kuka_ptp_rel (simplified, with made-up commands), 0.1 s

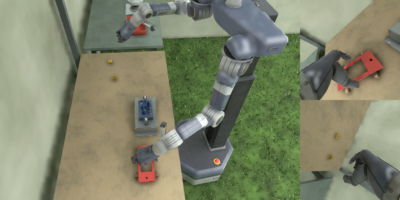R joints 82 63 -84 111 46 -64 -47, 503 -379 222, 44 -60 -66, 60 75 -29, 28, tips 15 17 124, 15 77 126, 7 44 74, -10 40 66, -21 39 60. L joints 38 18 -7 86 26 -76 -39, 495 372 51, 0 0 -100, -99 14 0, 84, tips 15 3 124, 23 -95 127, 6 -97 125, -10 -40 66, -21 -39 59. Torso joints 684. Base. Camera 572 900 1154, -12 -62 -77, -98 20 -1

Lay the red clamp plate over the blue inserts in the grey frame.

L: PTP_REL {A1 -0.01, A2 -0.29, A3 0.03, A4 -0.74, A5 0.10, A6 0.92, A7 -0.48}
L: GRIP(76.7)
L: SET_thumb({thumb_x 0.0, thumb_y -1.0, thumb_z 0.0})
L: SET_middle({middle_x 0.0, middle_y 1.1, middle_z 0.0})
